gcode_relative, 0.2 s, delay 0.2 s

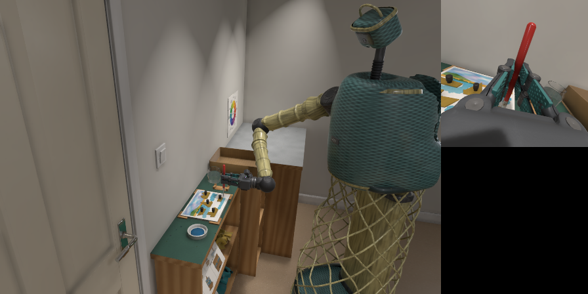R 642 -286 134, 87 -50 0, -50 -87 3, 12. Camera 1033 1162 944, -23 -89 -38, -97 24 1

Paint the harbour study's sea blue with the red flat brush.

G91 G1 X-4.3 Y-7.2 Z-0.9 A0.9 B-0.6 C0.1 S0.0
